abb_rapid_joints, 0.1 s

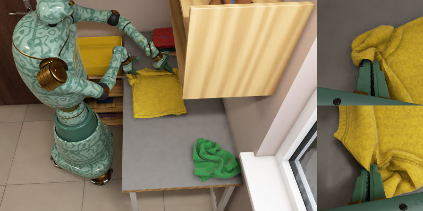R joints 40 -15 -68 74 153 107 39, 419 147 829, 38 7 -92, -4 -99 -10, 3. L joints 69 27 -92 69 50 -39 -146, 651 142 829, 63 -23 -75, -59 -77 -26, 2. Torso joints 355. Base. Camera 430 -1213 2193, 6 62 -78, 99 -10 0
T_ROB_R: MoveAbsJ [40.2,-14.7,-67.7,74.3,152.8,106.9,38.7], vmax, fine, tool0;
T_ROB_R: g_MoveTo 2.8;
T_ROB_L: MoveAbsJ [68.6,27.1,-91.8,68.7,49.7,-38.8,-146.2], vmax, fine, tool0;
T_ROB_L: g_MoveTo 2.3;
Set_torso [355.2];
Set_base [0.0,0.0,0.0];

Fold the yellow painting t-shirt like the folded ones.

T_ROB_R: MoveAbsJ [39.4,-14.3,-67.6,75.5,152.3,105.2,39.4], vmax, fine, tool0;
T_ROB_R: g_MoveTo 0.0;
T_ROB_L: MoveAbsJ [68.9,27.6,-91.9,69.0,50.3,-38.8,-146.6], vmax, fine, tool0;
T_ROB_L: g_MoveTo 0.0;
Set_base [0.0,0.1,0.0];
